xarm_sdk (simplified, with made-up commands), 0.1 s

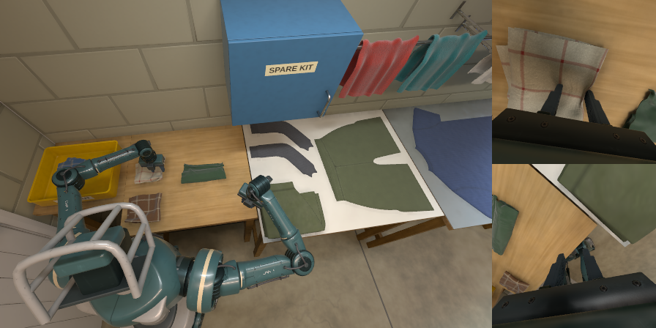R 365 -307 159, 2 17 -99, -37 -91 -17, 33. L 527 202 16, -1 1 -100, 21 -98 -1, 43. Base. Camera 42 -324 1080, 49 5 -87, 14 -99 2
right.set_servo_cartesian([364.7, -306.6, 159.5, -170.5, 2.7, -21.7])
right.set_gripper_position(255)
left.set_servo_cartesian([527.1, 201.6, 15.8, -179.4, 0.2, 12.1])
left.set_gripper_position(332)
base.move(0.0, 0.0, 0.0)

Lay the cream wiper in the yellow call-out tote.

right.set_servo_cartesian([364.8, -306.6, 159.5, -170.5, 2.6, -21.7])
left.set_servo_cartesian([527.0, 202.6, 14.8, -179.4, 0.2, 12.1])
left.set_gripper_position(294)
